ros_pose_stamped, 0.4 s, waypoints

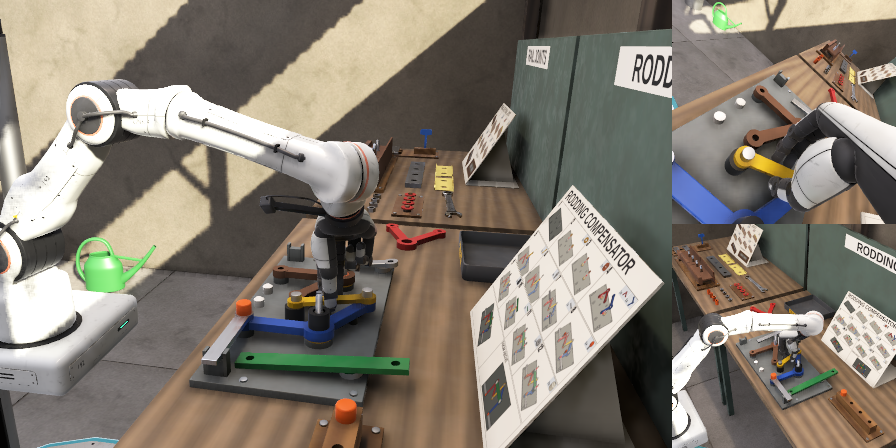R 660 3 909, 1 0 -100, -12 99 0, 20, tips 21 44 176, 34 84 178, 9 88 179, -15 61 79, -31 59 72. Base. Camera 796 -900 1341, -13 94 -31, 99 15 2
pose: {position: {x: 0.6604, y: 0.0035, z: 0.9087}, orientation: {x: -0.062, y: 0.998, z: 0.001, w: 0.005}}
gripper: {position: 0.0204}
thumb: {thumb_x: 0.0208, thumb_y: 0.0443, thumb_z: 0.1765}
index: {index_x: 0.0336, index_y: 0.0841, index_z: 0.1782}
middle: {middle_x: 0.0089, middle_y: 0.0879, middle_z: 0.1786}
ring: {ring_x: -0.0147, ring_y: 0.0611, ring_z: 0.0795}
little: {little_x: -0.0314, little_y: 0.0593, little_z: 0.0725}
base: {forward: 0.0000, left: 0.0000, turn_left: 0.000}

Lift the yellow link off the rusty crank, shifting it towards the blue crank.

pose: {position: {x: 0.6602, y: 0.0038, z: 0.9452}, orientation: {x: -0.058, y: 0.998, z: 0.001, w: 0.005}}
gripper: {position: 0.0393}
thumb: {thumb_x: 0.0208, thumb_y: 0.0330, thumb_z: 0.1764}
index: {index_x: 0.0336, index_y: 0.0982, index_z: 0.1782}
middle: {middle_x: 0.0090, middle_y: 0.0989, middle_z: 0.1785}
ring: {ring_x: -0.0147, ring_y: 0.0611, ring_z: 0.0845}
little: {little_x: -0.0314, little_y: 0.0593, little_z: 0.0765}
base: {forward: 0.0001, left: 0.0000, turn_left: 0.000}
